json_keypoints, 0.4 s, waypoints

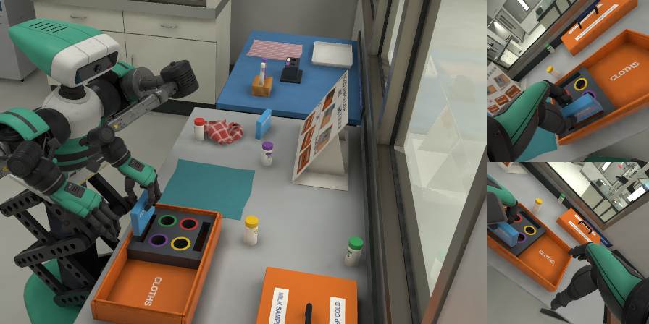R 438 -353 235, 1 1 -100, 91 41 1, 96, tips 15 -12 123, 21 106 124, 4 106 125, -13 107 122, -28 104 102. L 414 -129 141, 1 0 -100, -95 -31 -1, 16, tips 15 -28 124, 24 -59 125, 6 -60 125, -10 -43 56, -22 -42 51. Base. Camera 1121 -993 1014, -36 75 -55, 89 45 4
{"right": {"points": [437.4, -353.6, 354.6, 385.6, -376.7, 233.9, 491.2, -328.8, 235.2], "thumb": [15.0, -12.0, 123.1], "index": [21.1, 105.7, 124.2], "middle": [4.0, 106.3, 125.3], "ring": [-12.5, 106.7, 121.6], "little": [-28.1, 104.4, 102.2]}, "left": {"points": [412.8, -129.3, 261.4, 396.5, -135.1, 141.3, 430.8, -123.9, 141.5], "thumb": [14.6, -28.1, 124.3], "index": [24.2, -58.8, 125.0], "middle": [5.6, -59.7, 124.8], "ring": [-9.9, -43.1, 55.7], "little": [-21.8, -42.0, 50.6]}, "base": [0.0, 0.0, 0.000]}

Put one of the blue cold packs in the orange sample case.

{"right": {"points": [437.3, -353.4, 354.6, 385.5, -376.5, 234.0, 491.2, -328.6, 235.2]}, "left": {"points": [416.8, -125.0, 249.4, 403.9, -127.1, 129.6, 423.9, -120.1, 129.2], "thumb": [17.3, -55.6, 114.2], "index": [21.2, -43.7, 118.6], "middle": [5.1, -46.7, 119.0], "ring": [-10.0, -43.3, 55.5], "little": [-21.4, -42.0, 50.6]}, "base": [0.2, 0.2, 0.000]}
